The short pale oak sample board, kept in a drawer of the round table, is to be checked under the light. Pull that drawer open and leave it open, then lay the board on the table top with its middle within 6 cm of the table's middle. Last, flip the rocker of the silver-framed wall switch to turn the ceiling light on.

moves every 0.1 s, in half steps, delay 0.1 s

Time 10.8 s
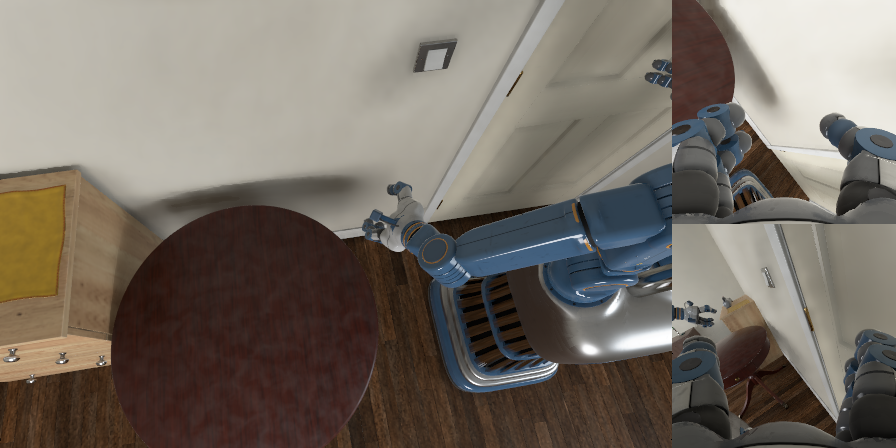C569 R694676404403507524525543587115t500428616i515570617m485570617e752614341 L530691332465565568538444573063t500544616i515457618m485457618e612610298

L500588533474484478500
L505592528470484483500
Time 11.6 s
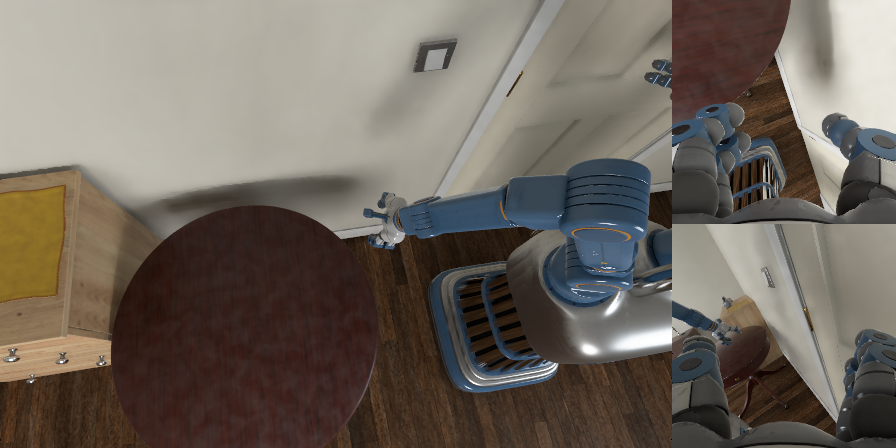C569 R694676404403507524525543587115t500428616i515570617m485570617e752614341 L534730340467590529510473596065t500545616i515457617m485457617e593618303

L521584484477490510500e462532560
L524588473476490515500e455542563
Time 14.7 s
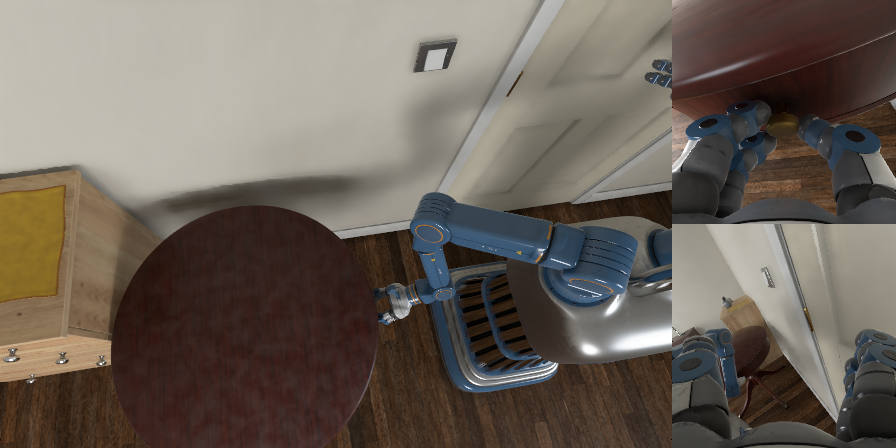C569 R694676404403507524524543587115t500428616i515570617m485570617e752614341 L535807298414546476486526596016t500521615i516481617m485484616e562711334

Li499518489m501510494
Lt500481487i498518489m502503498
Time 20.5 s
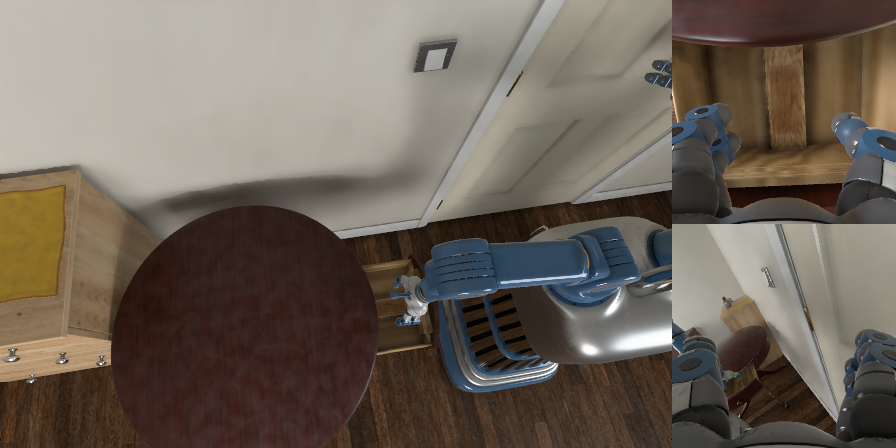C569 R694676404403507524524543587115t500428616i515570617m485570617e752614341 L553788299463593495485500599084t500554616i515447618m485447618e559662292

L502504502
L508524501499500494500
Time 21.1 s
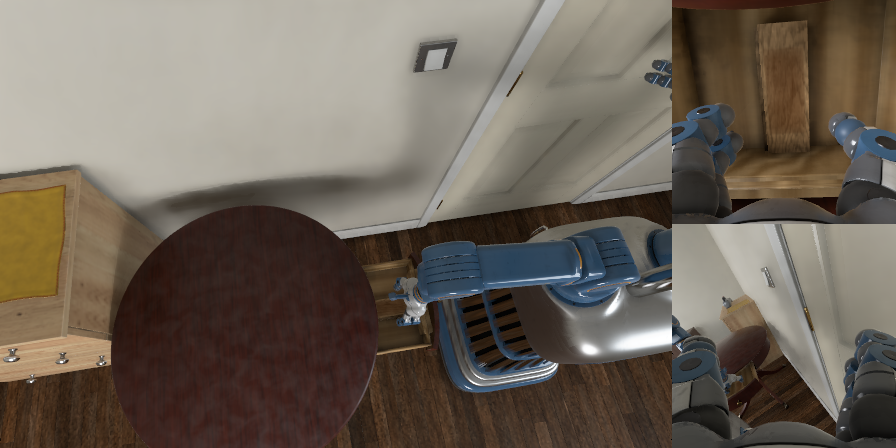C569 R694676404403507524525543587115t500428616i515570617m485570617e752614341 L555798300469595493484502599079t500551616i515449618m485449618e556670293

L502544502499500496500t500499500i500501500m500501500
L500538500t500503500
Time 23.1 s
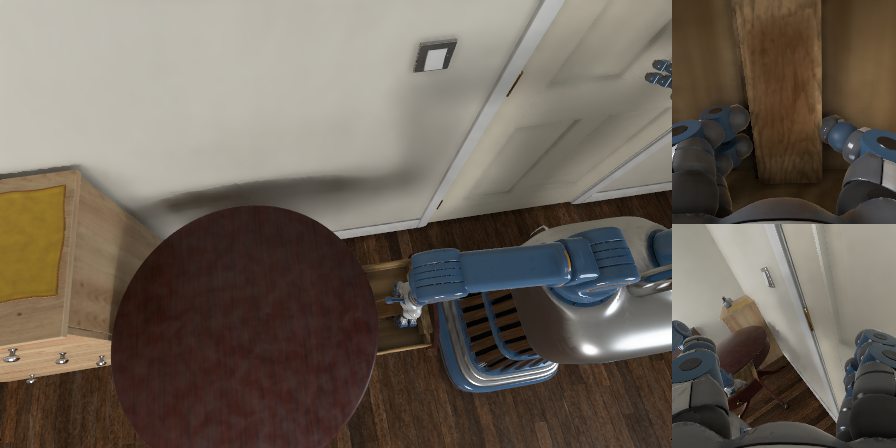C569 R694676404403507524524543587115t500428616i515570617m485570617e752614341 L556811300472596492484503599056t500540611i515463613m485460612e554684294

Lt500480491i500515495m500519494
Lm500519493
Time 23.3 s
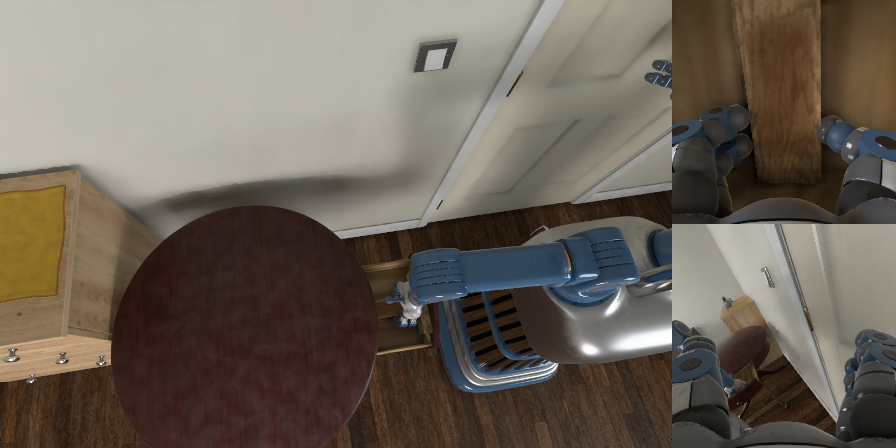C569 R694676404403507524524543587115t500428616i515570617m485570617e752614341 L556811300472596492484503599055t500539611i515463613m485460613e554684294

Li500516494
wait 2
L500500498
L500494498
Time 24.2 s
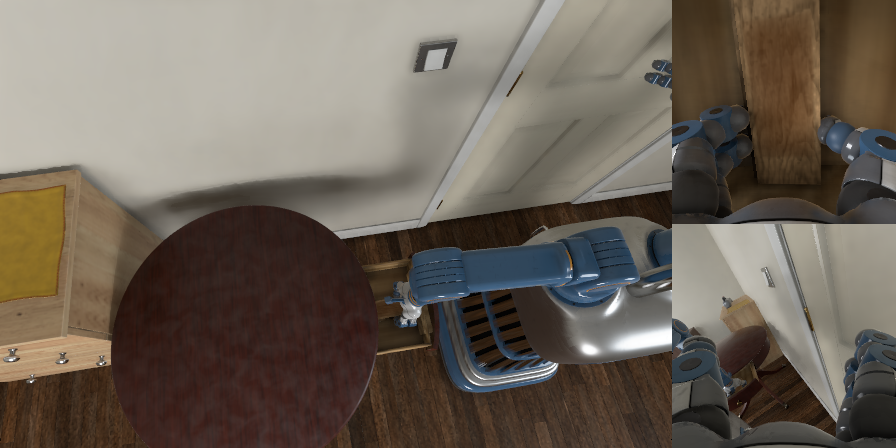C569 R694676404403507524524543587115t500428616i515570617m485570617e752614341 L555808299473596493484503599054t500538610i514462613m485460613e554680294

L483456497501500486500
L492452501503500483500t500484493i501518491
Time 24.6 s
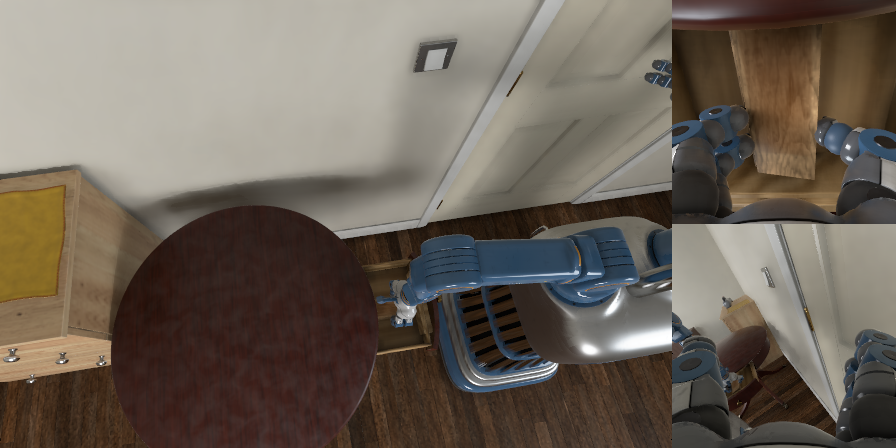C569 R694676404403507524524543587115t500428616i515570617m485570617e752614341 L551799299483598495484503599051t500535609i514462614m485462612e556668296

L537464512503500485500
L545470512502500489500t500484491i501515491m500521489
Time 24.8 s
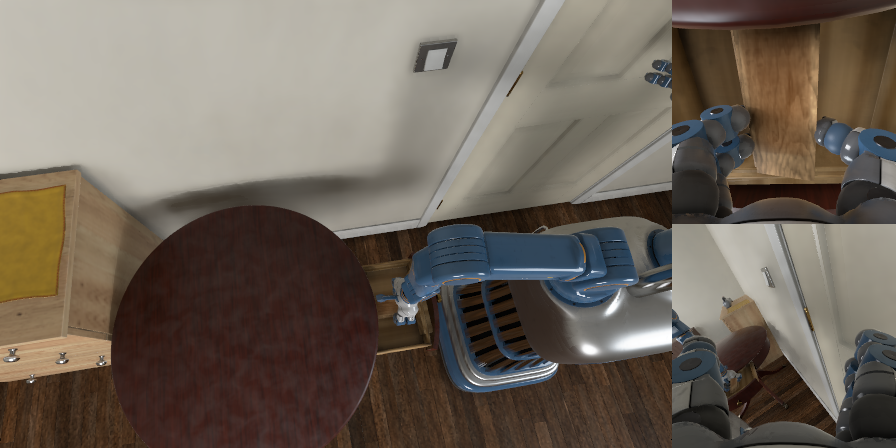C569 R694676404403507524524543587115t500428616i515570617m485570617e752614341 L554794300490599496484503599049t500535609i515465612m484462613e558662298

L547472512
L542468508
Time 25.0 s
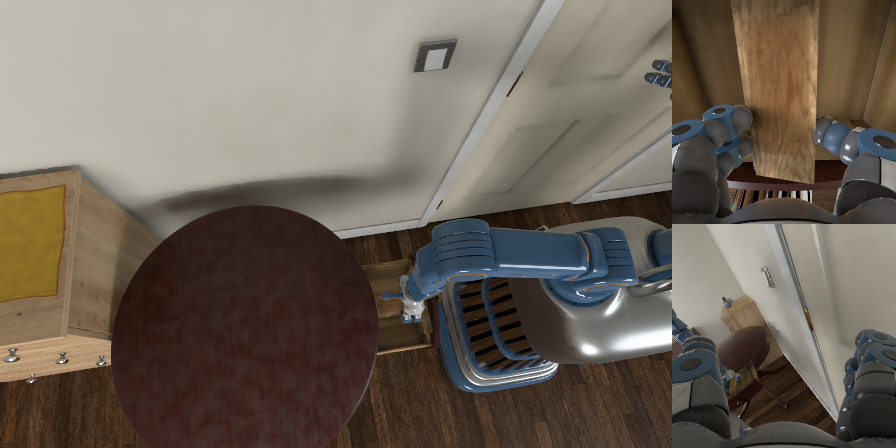C569 R694676404403507524524543587115t500428616i515570617m485570617e752614341 L558791301495600497484502599049t500535609i515465612m485462613e559659299

L535460504
L525454502500500502500
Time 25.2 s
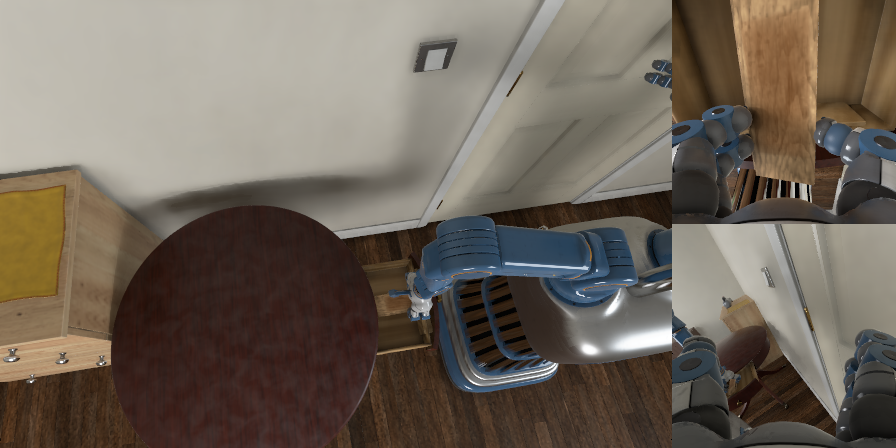C569 R694676404403507524524543587115t500428616i515570617m485570617e752614341 L563787302495600497484503599049t500534608i515465612m484461612e560656299

L514450501
L506450499t500485493i500516492
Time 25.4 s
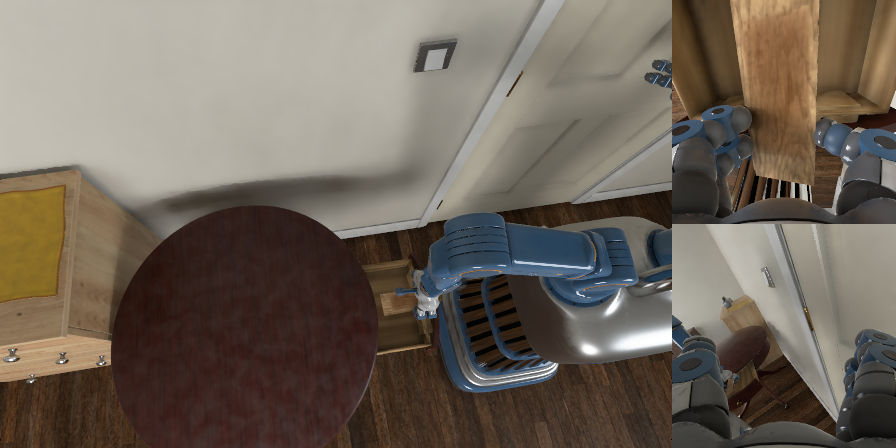C569 R694676404403507524524543587115t500428616i515570617m485570617e752614341 L566782303494600497484502599049t500534608i515464612m485461612e563651299

L500454498498500502500
L498464498
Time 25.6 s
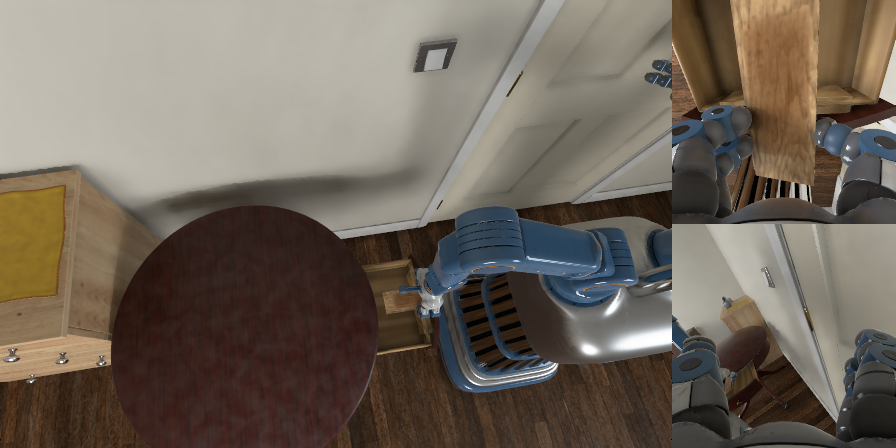C569 R694676404403507524524543587115t500428616i515570617m485570617e752614341 L567777303494600497484502599049t500534608i515464612m485461612e566645299

L496474499
L498486498
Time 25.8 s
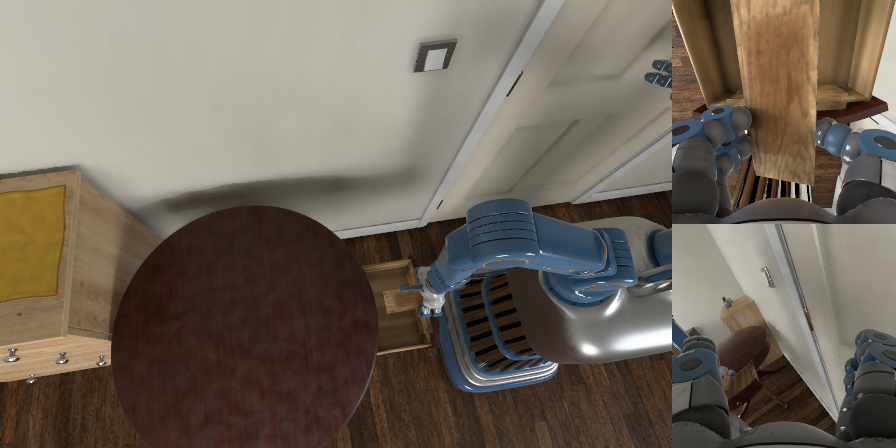C569 R694676404403507524524543587115t500428616i515570617m485570617e752614341 L567773302493600496484503599049t500534608i515464612m484461612e569641300

hold
hold
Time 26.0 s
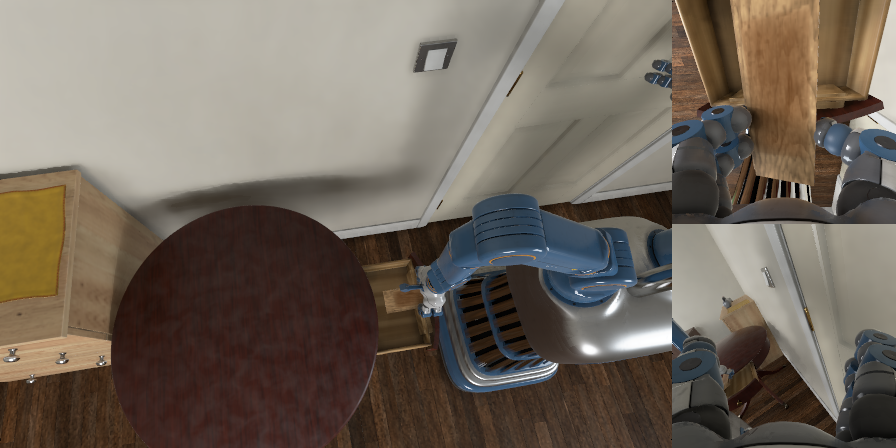C569 R694676404403507524524543587115t500428616i515570617m485570617e752614341 L566771302493600496484503599049t500534608i515464612m484461612e570639301

L475490495500504502500
L447480489499508504500
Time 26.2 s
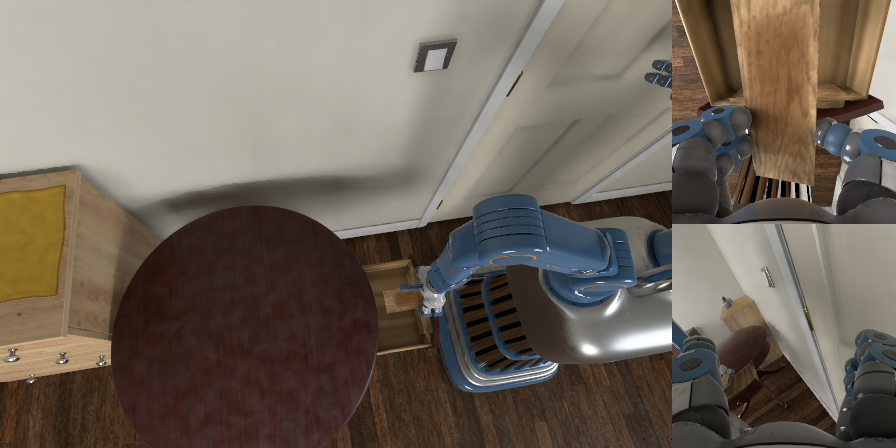C569 R694676404403507524524543587115t500428616i515570617m485570617e752614341 L566771302493600496484503599049t500534608i515464612m484461612e570639301

L424472484497512505500
L407470482497514507500t500486494m501521488
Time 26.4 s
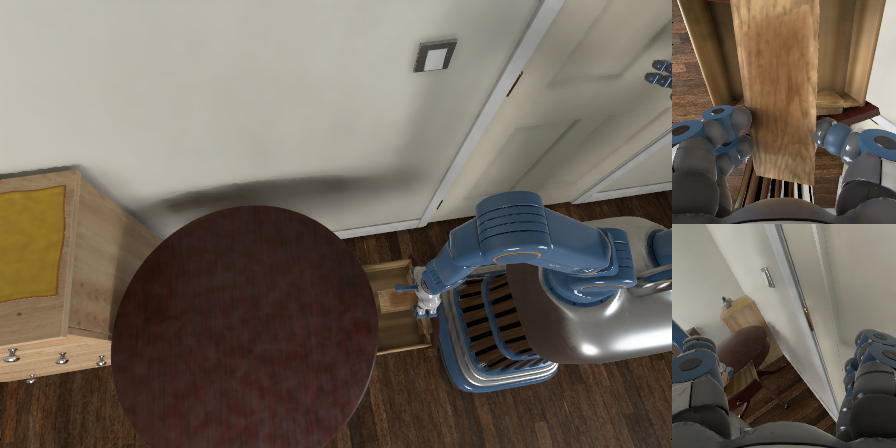C569 R694676404403507524524543587115t500428616i515570617m485570617e752614341 L561769301492600496487503599049t500534608i515464612m484461612e571637302

L397468482497514507500
L397470480497514507500
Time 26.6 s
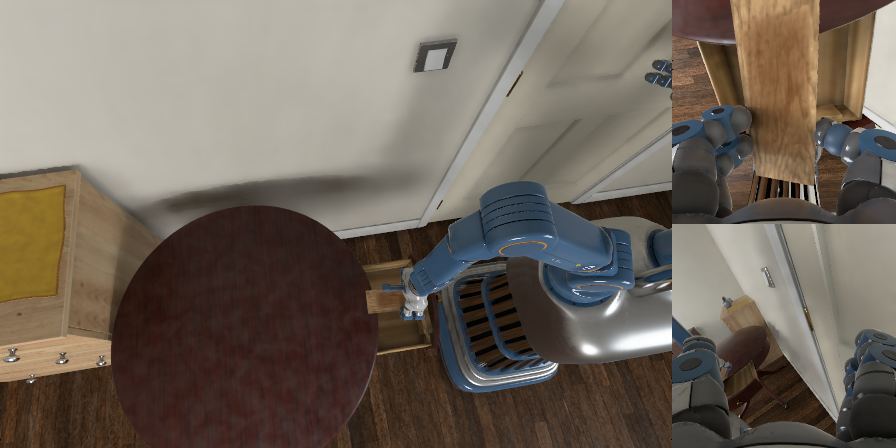C569 R694676404403507524524543587115t500428616i515570617m485570617e752614341 L551766299489599496492504600049t500534608i515465612m485461612e573636304

L395472483497514507500
L393474483497514505500
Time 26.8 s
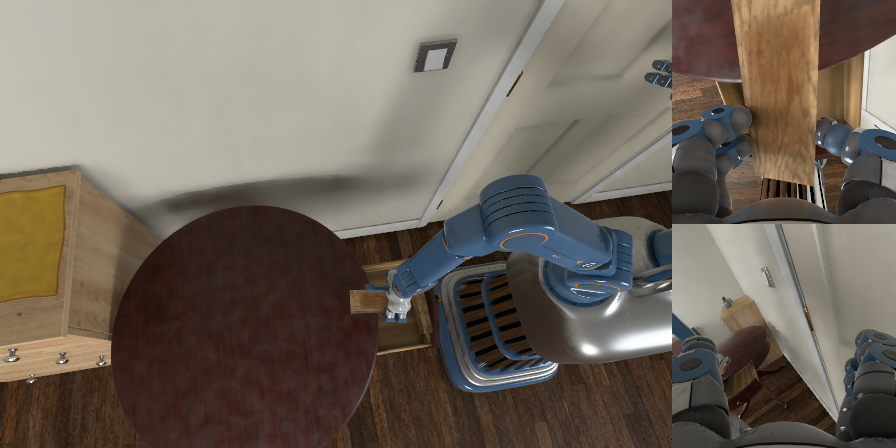C569 R694676404403507524524543587115t500428616i515570617m485570617e752614341 L539762297487599495498504600049t500535608i515465612m485461612e573636307

L393476483495514505500
L393478483495514505500
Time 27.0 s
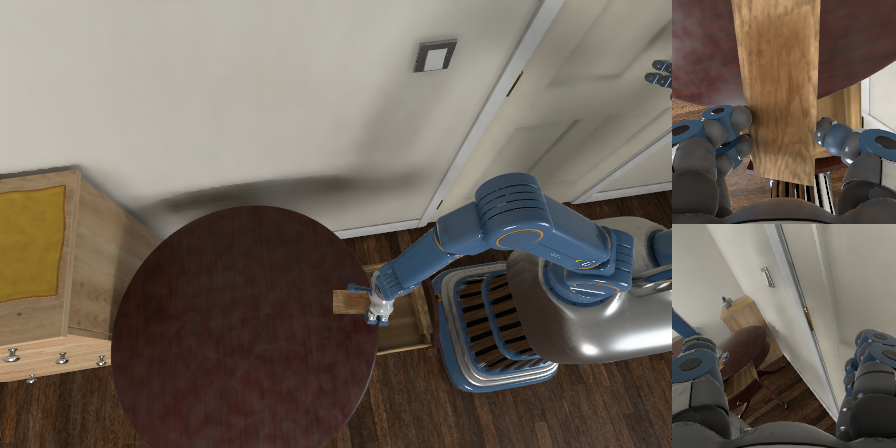C569 R694676404403507524524543587115t500428616i515570617m485570617e752614341 L527760295485599495503505600049t500535608i515465612m485461612e571638308

L393478483495514507500
L393478481495514507500
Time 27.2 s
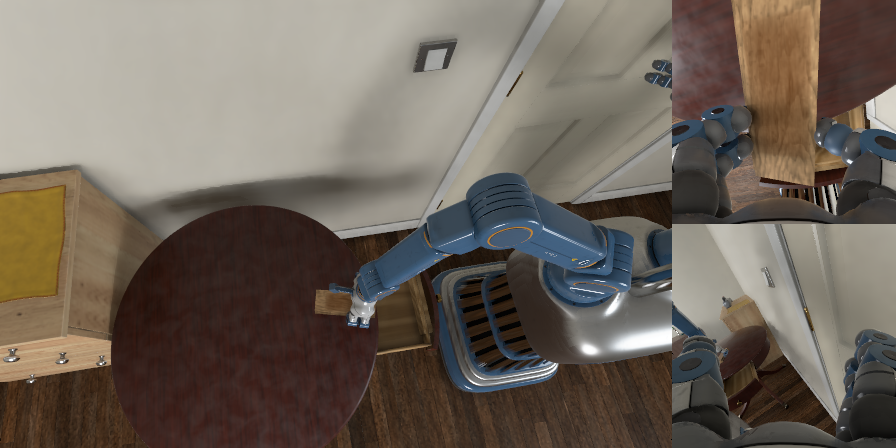C569 R694676404403507524524543587115t500428616i515570617m485570617e752614341 L516757294483598494508507599049t500535608i515465612m485461612e569641309

L393478481495514507500
L393478481496516509500e472546483
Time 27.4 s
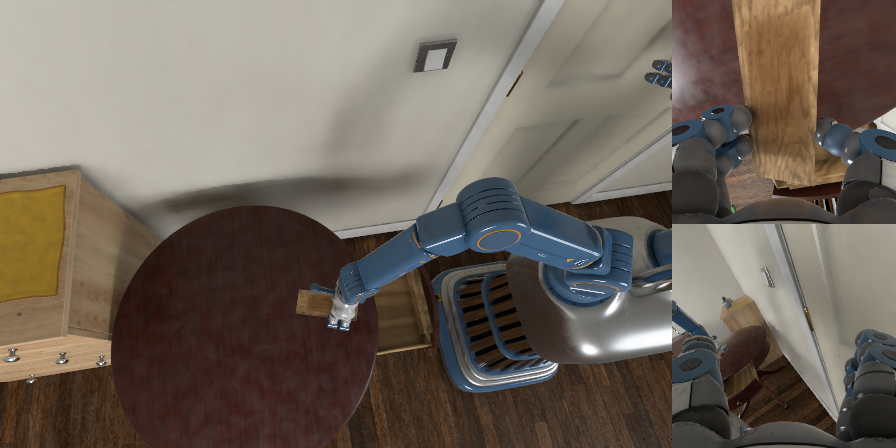C569 R694676404403507524524543587115t500428616i515570617m485570617e752614341 L504755292481598493514509599049t500535608i515465612m485461612e566646309

L394476479494516511500e474550478
L396472474492516514500
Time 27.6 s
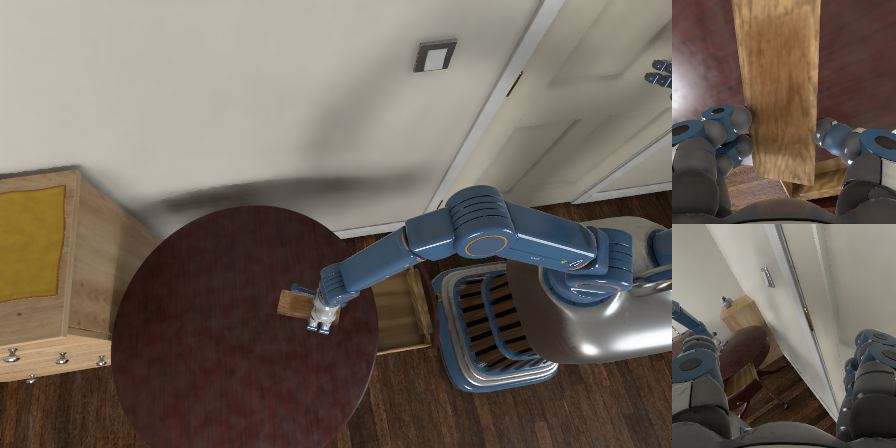C569 R694676404403507524524543587115t500428616i515570617m485570617e752614341 L492753290478597493519512597049t500535608i515465612m485461612e563651307

L398470474493516516500
L402468475493514518500
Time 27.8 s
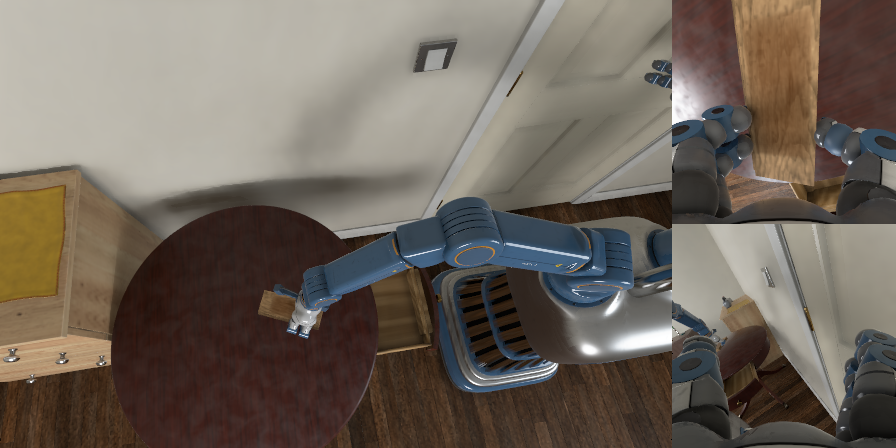C569 R694676404403507524524543587115t500428616i515570617m485570617e752614341 L481750287473596491525515596049t500535608i515465612m485461612e560657305

L419472478495512515500
L440476483496510513500
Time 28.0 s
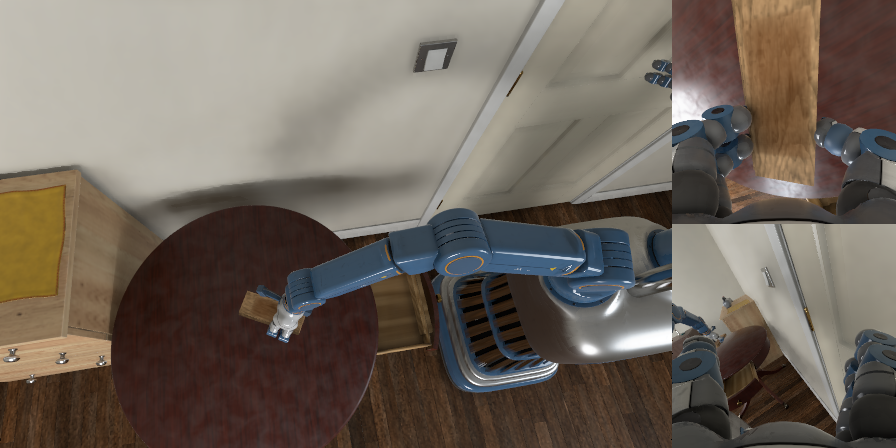C569 R694676404403507524524543587115t500428616i515570617m485570617e752614341 L470747284467594491529519594049t500535608i515465612m485461612e557664303

L468486490498506509500
Lt500486496m500522488
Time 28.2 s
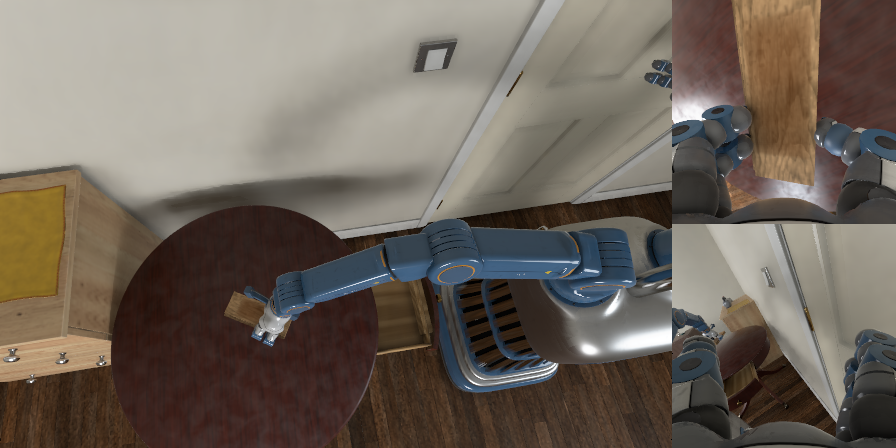C569 R693676404403507524524543587115t500428616i515570617m485570617e752614341 L463745282463592490532522592049t500535608i515465612m485461612e556670301

hold
hold
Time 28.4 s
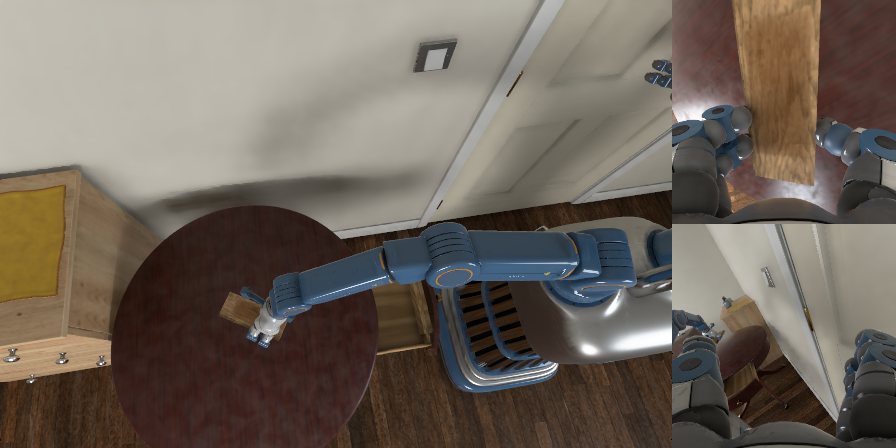C569 R694676404403507524524543587115t500428616i515570617m485570617e752614341 L462744282462592490532523592049t500535608i515465612m485461612e555671300

R500502500 L500502500t500484493
R500512500e500512502 L500512500e500514498
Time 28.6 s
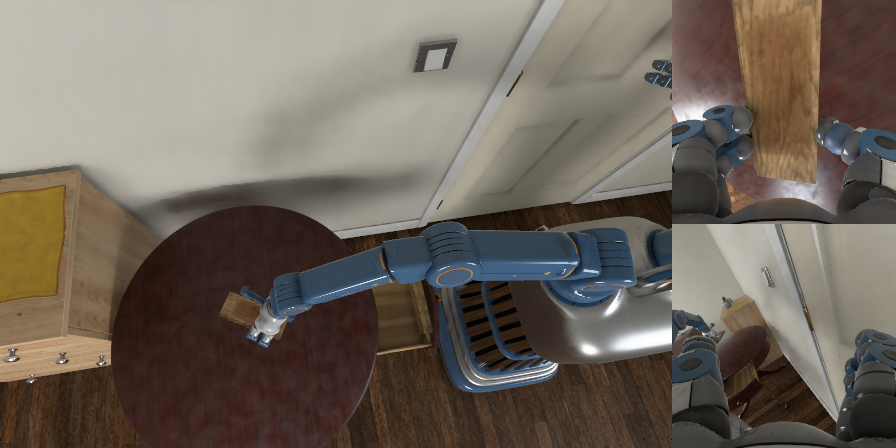C569 R694676404403507524524543587115t500428616i515570617m485570617e752614341 L462744282462592490532523592050t500536610i515466611m485462611e555671300

R502528500e500528500 L500526500e500530498
R502540500e500540500 L500540500e500542500
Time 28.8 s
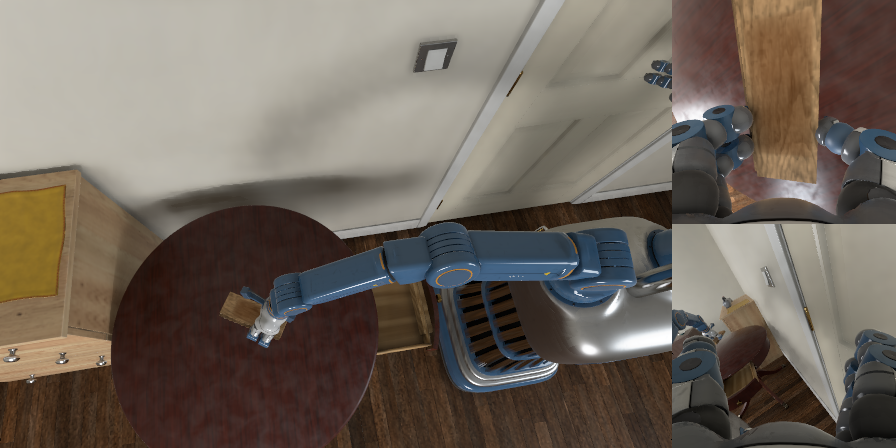C569 R694678404403507524524543587115t500428616i515570617m485570617e752615341 L462745282462592490532523592050t500536609i515466611m485462611e555672300

R500548500e499544506 L500548500e498546500
R500550500e499544508 L500550500e498548500
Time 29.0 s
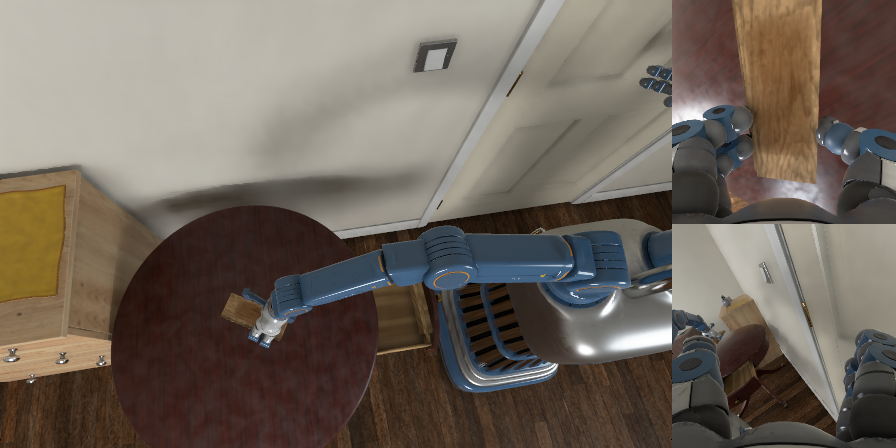C569 R694682404403507524524543587115t500428616i515570617m485570617e752620341 L462750282462592490532523592050t500536609i515466611m485462611e555677300

R500546500e499542504 L500544500e500544500
R500544500e500542502 L500540500e500542500
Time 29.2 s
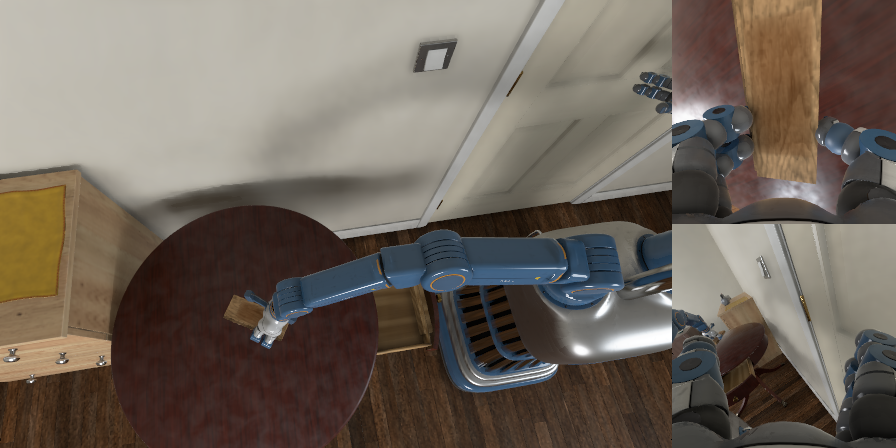C569 R694688404403507524525543587115t500428616i515570617m485570617e751624342 L462756282462592490532523592050t500536609i515466611m485462611e555682300

R500542498e500542500 L500538500e500540500
R502538500e500540498 L500538500e500540500
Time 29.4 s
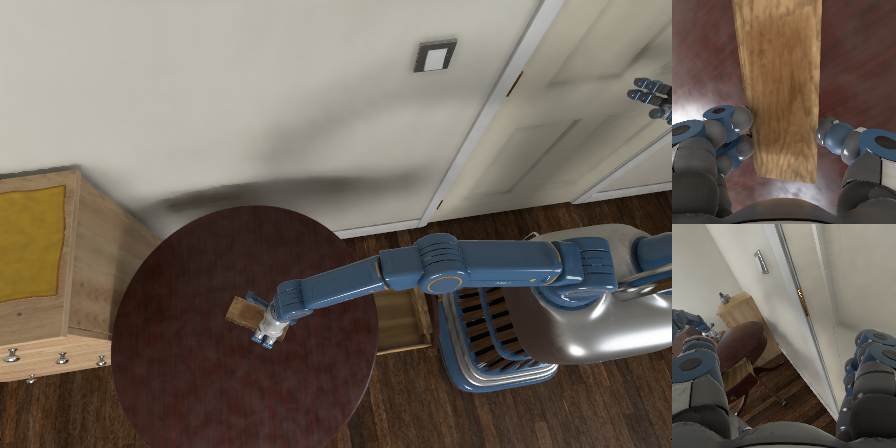C569 R694693404403507524524543587115t500428616i515570617m485570617e751629342 L462760282462592490532523592050t500536609i515466611m485462611e555687300

R500538500e500540498 L500538500e500540500
R500540500e502542498 L502538500e500540500
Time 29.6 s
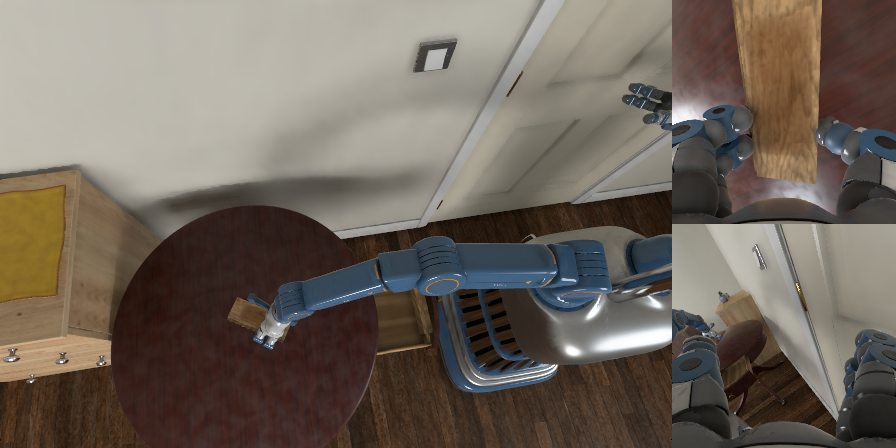C569 R694697404403507524524543587115t500428616i515570617m485570617e751634342 L462765282462592490532523592050t500536609i515466611m485462611e555691300

R500542500e502542500 L502540500e500542500
R502540500e500540500 L500538500e500542500
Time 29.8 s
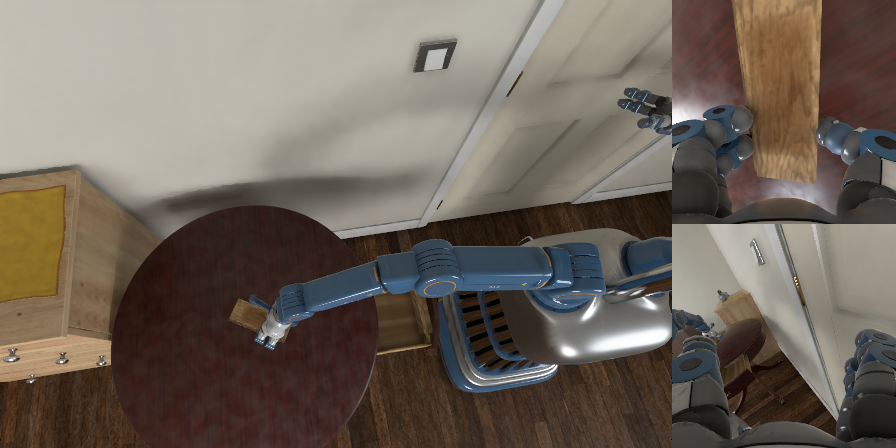C569 R694702404403507524524543587115t500428616i515570617m485570617e751638342 L462769282462592490532523592050t500536609i515466611m485462611e555696300

R500532500e501538494 L500532500e500538500
R500520500e502530487 L500520500e502526500
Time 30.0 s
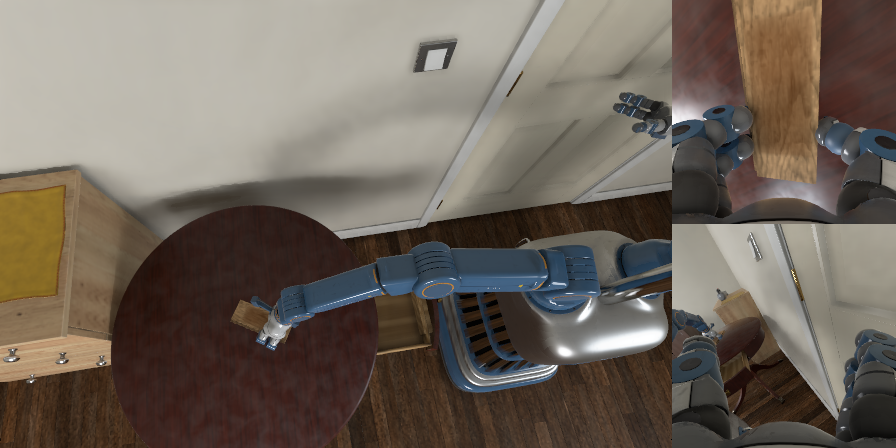C569 R694706404403507524525543587115t500428616i515570617m485570617e751643342 L462774282462592490532523592050t500536609i515466611m485462611e555700300

Re501512492
hold
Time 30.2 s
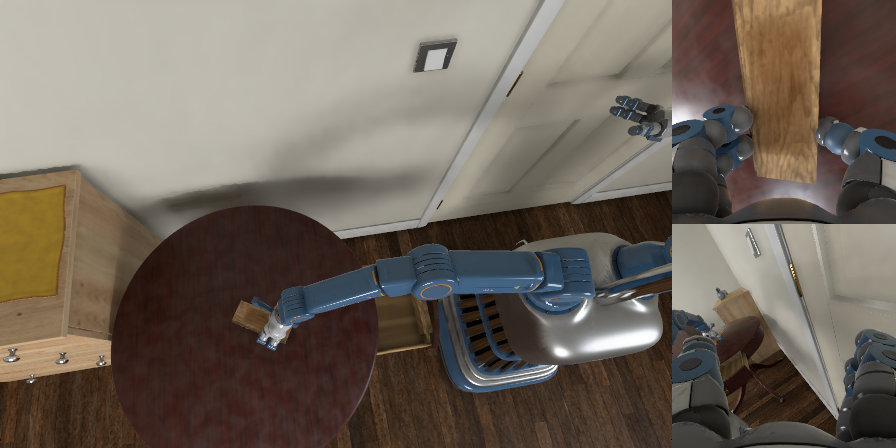C569 R694709404403507524524543587115t500428616i515570617m485570617e752647341 L462777282462592490532523592050t500536609i515466611m485462611e555703300

hold
hold
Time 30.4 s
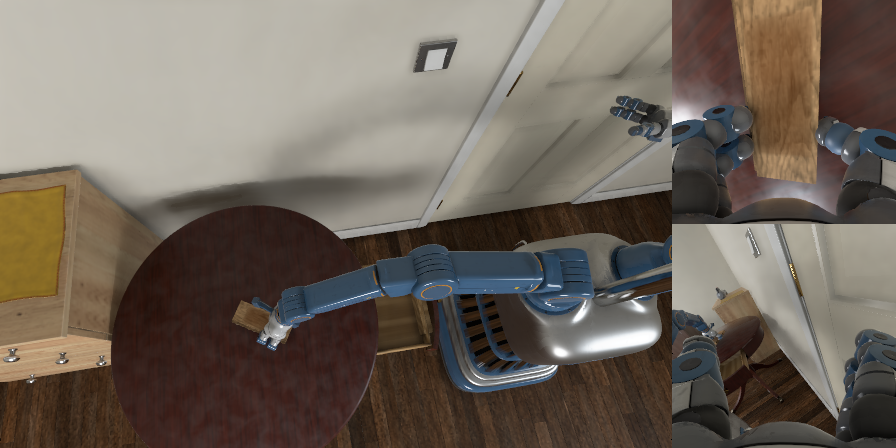C569 R694709404403507524525543587115t500428616i515570617m485570617e752647341 L462776282461592490532523592050t500536609i515466611m485462611e555703300

hold
L493510497
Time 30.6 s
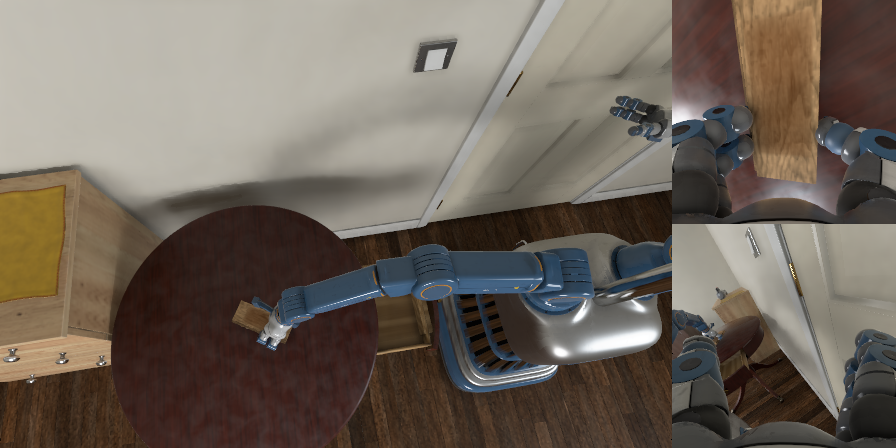C569 R694709404403507524525543587115t500428616i515570617m485570617e752647341 L462776282462592490532523592050t500536609i515466611m485462611e555703300

L485520497
L483524497
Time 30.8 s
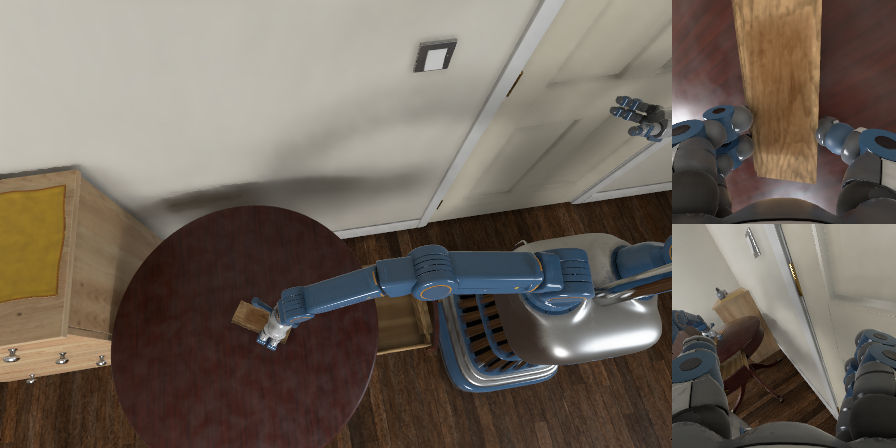C569 R694709404403507524524543587115t500428616i515570617m485570617e752647341 L461777282462592490532523592050t500536609i515466611m485462611e555705300

L485520497500500500500
L489516498
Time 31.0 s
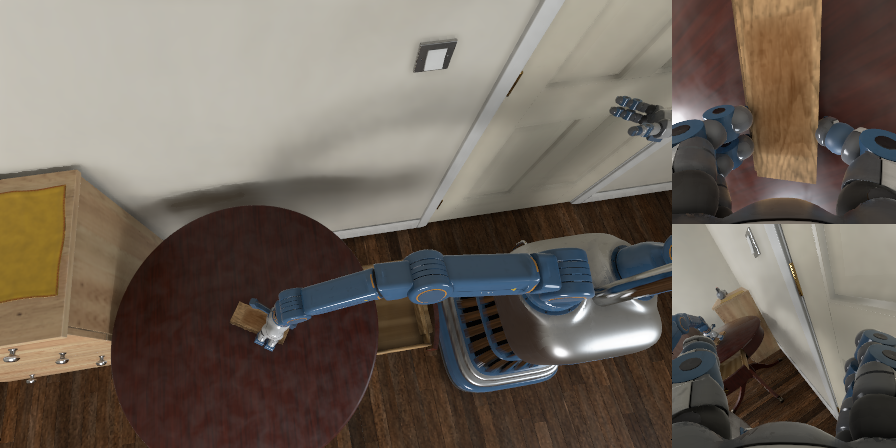C569 R694709404403507524524543587115t500428616i515570617m485570617e752647341 L459780282462592490532523592050t500536609i515466611m485462611e554711299

L494514499
Lt500484494i499514492m501521488
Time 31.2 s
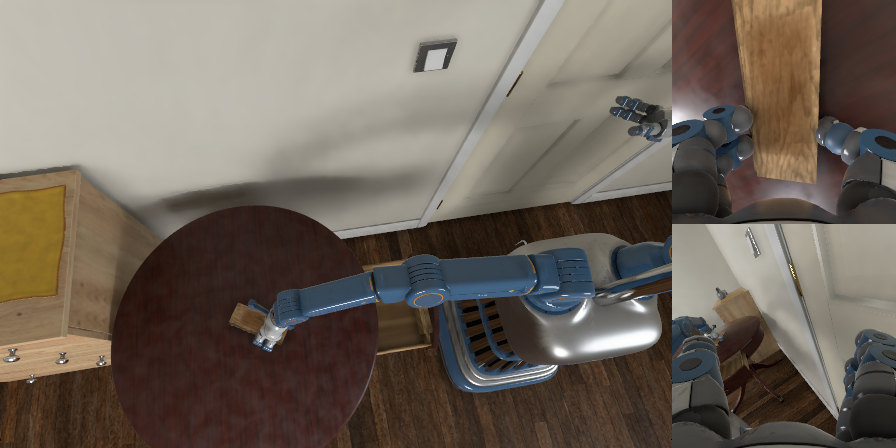C569 R694709404403507524524543587115t500428616i515570617m485570617e752647341 L458782281462592490532523592050t500536609i515466611m485462611e554716298

hold
hold
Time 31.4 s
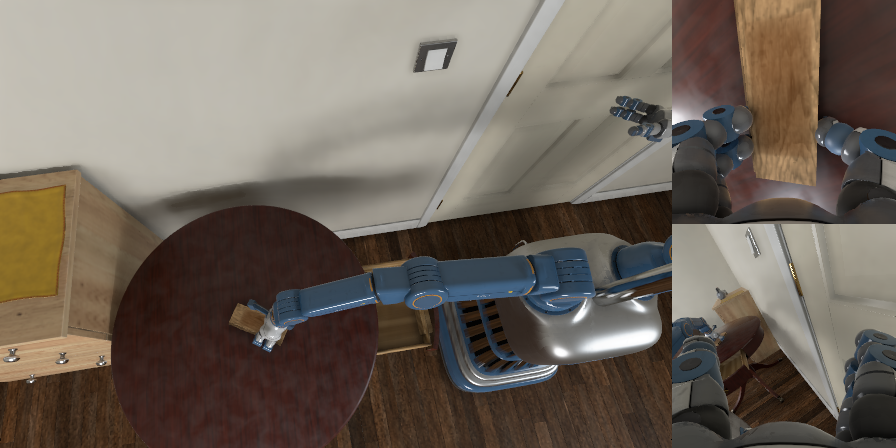C569 R694709404403507524524543587115t500428616i515570617m485570617e752647341 L458782281462592490532523592050t500536609i515465612m485461611e554717298

L500504498500500500500t500492497i499508496m500512495
Lt500500499i500500501m500501500
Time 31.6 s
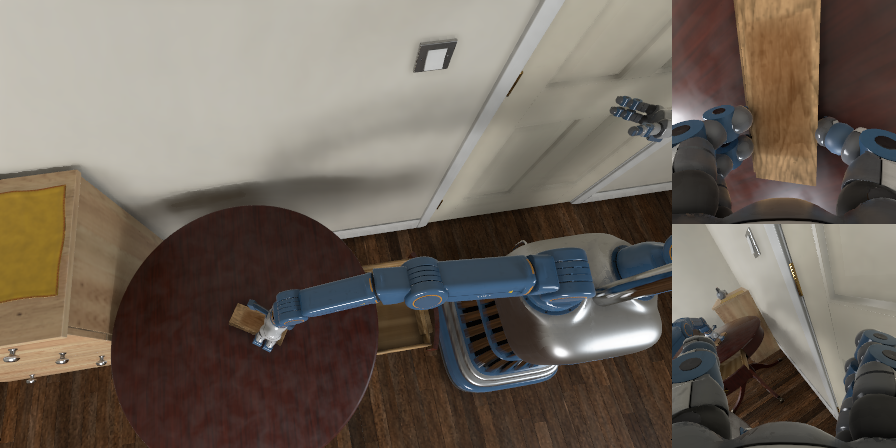C569 R694709404403507524524543587115t500428616i515570617m485570617e752647341 L458782281462592491532523592050t500536609i515465611m485461611e554717297

Lt500501501i500499501m500499501
L498502500t500502502i500498502m500498502
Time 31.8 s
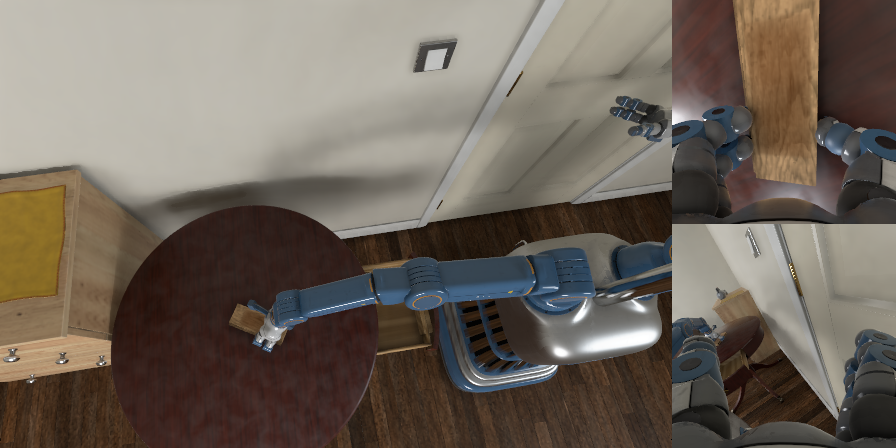C569 R694709404403507524524543587115t500428616i515570617m485570617e752647341 L458783281462592491532523592051t500536609i514465612m484461611e554718297

Lt500503503i500498502m500498502
Lt500504503i500497502m500497502
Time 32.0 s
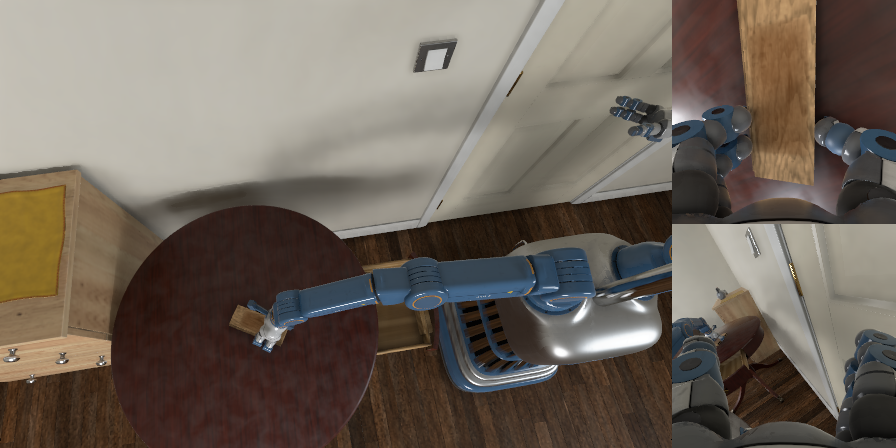C569 R694709404403507524524543587115t500428616i515570617m485570617e752647341 L458782281462592491532523592052t500536609i514464613m485460612e554718297

L500504500t500512507i500491504m500493504
Lt500515507i501490504m500493504
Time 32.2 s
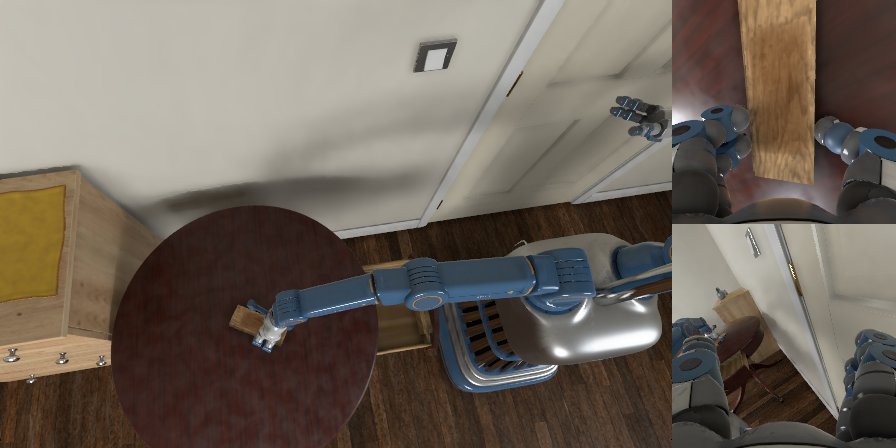C569 R694709404403507524524543587115t500428616i515570617m485570617e752647341 L458782281462592491532523592054t500537610i514462614m485458613e554718297

Lt500517505
Lt500519503i501495501
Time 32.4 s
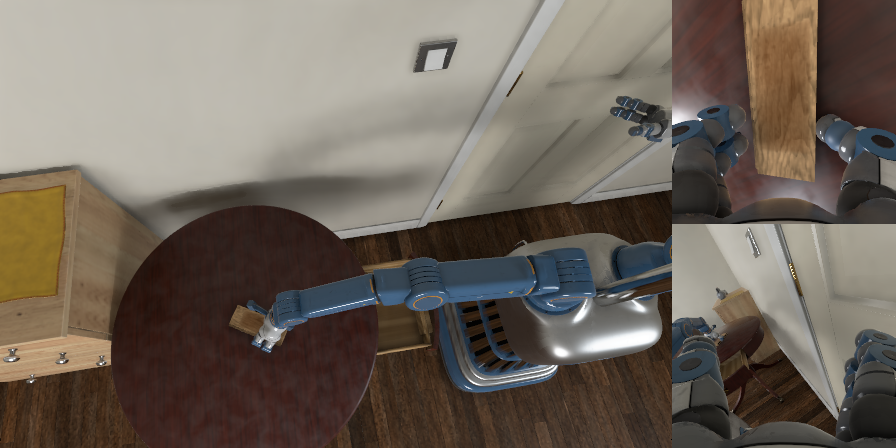C569 R694709404403507524524543587115t500428616i515570617m485570617e752647341 L458781281461592491532523592062t500540614i515457617m485453616e554717297

Lt500519501
Lt500519499
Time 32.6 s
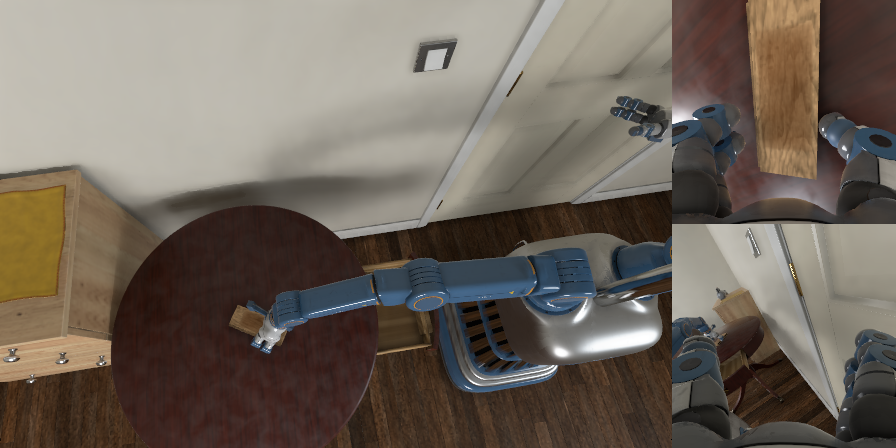C569 R694709404403507524524543587115t500428616i515570617m485570617e752647341 L458780281461592491532523592069t500543616i515453618m485451617e554717297

Lt500518498
hold
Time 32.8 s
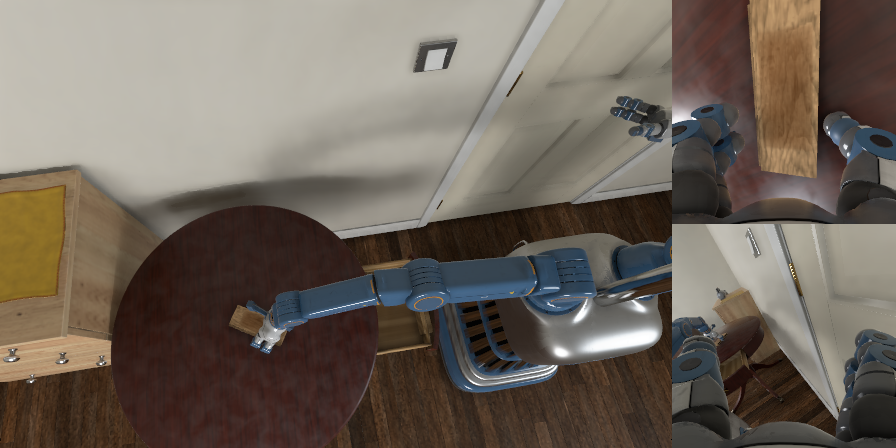C569 R694709404403507524524543587115t500428616i515570617m485570617e752647341 L458780281461592491532522592074t500548617i515452618m485451617e554717297

hold
Lt500511498
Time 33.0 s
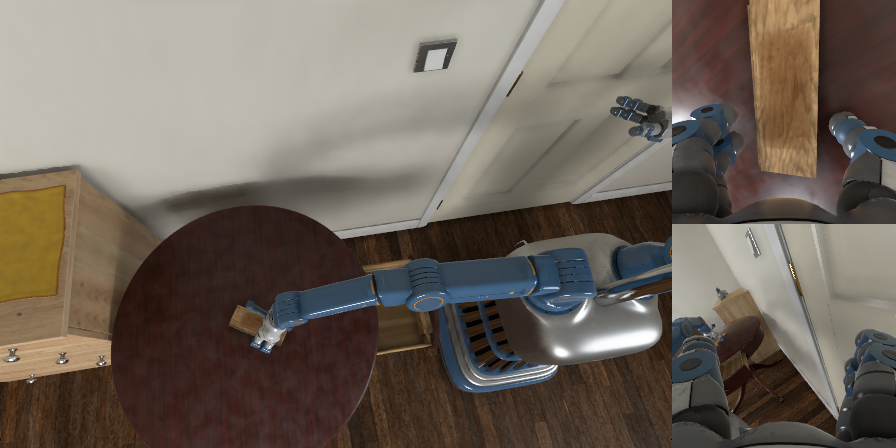C569 R694709404403507524524543587115t500428616i515570617m485570617e752647341 L458780281461592492532522592078t500553617i515452618m485451617e554717296

L501520506
L501518506t500508498
